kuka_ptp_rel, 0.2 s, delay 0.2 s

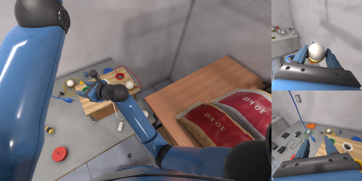R joints -36 13 116 20 -66 164, 506 184 1215, 51 76 -41, 83 -56 0, 50. L joints -11 101 67 -80 -108 -166, 590 327 1810, 28 90 -34, 96 -29 1, 61. Torso joints 818. Base. Head -8 55. Camera 103 -10 1733, 57 -8 -82, -14 -99 0

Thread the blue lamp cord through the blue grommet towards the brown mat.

L: GRIP(51.2)
